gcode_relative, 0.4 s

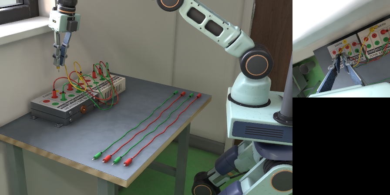R 735 17 206, 19 3 -98, -46 -88 -11, 10. Base. Camera 200 1249 640, 15 -90 -40, -98 -18 3

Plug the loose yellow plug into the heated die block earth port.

G91 G1 X22.9 Y-27.4 Z-48.8 A-10.1 B-8.4 C6.2 S0.3
